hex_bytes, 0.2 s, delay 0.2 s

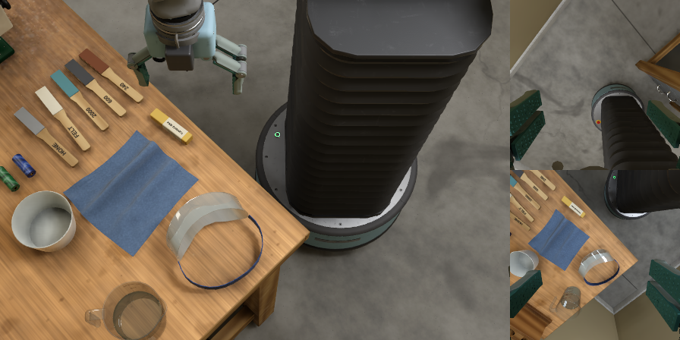R -94 739 454, 0 100 0, 100 0 -1, 120. L 458 908 215, 0 100 0, -100 0 1, 120. Camera 1096, 0 92 39, 100 0 0

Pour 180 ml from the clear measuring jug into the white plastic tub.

8037FC8C78008008000008048018D6800800800000
